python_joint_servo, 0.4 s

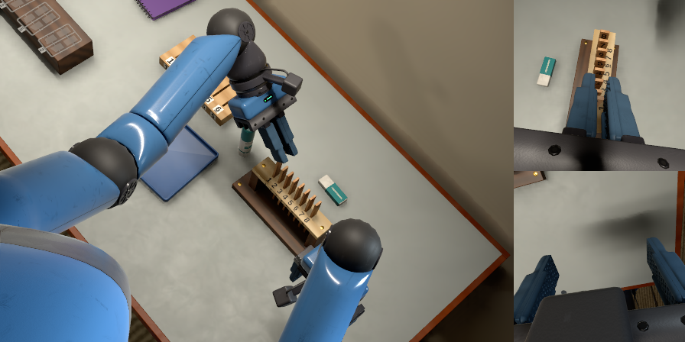R joints -27 24 86 0 -110 27, 519 7 939, 0 0 -100, 0 -100 0, 94. L joints 18 38 54 44 -102 80, 630 234 957, 4 -70 -71, -100 -4 -1, 12. Torso joints 744. Camera 89 -141 2132, 36 28 -89, 77 -62 12
right.servo_j([-0.469, 0.415, 1.497, 0.000, -1.912, 0.469])
right.gripper.move(0.094)
left.servo_j([0.312, 0.656, 0.946, 0.769, -1.774, 1.394])
left.gripper.move(0.012)
torso.move(0.744)

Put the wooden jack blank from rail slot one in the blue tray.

right.servo_j([-0.470, 0.415, 1.498, -0.001, -1.912, 0.470])
left.servo_j([0.333, 0.613, 1.262, 0.783, -1.950, 1.575])
left.gripper.move(0.000)
